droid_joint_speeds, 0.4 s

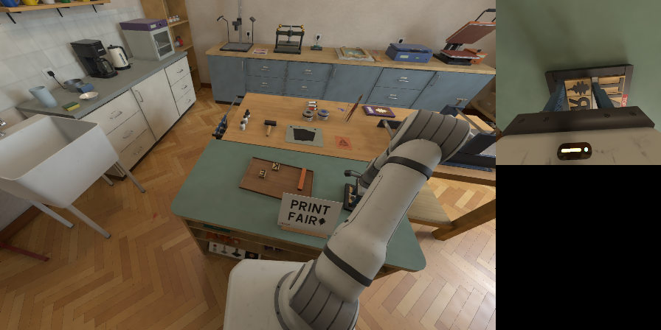R joints 38 48 99 0 33 72, 499 -346 36, 0 0 -100, 94 -35 0, 54. Torso joints 537. Base. Camera 4 154 769, 69 4 -73, 6 -100 0

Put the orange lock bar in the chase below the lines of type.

[-0.16, -0.16, 0.09, 0.00, 0.07, -0.41, 0.51, 0.000, 0.000, 0.000, 0.000]
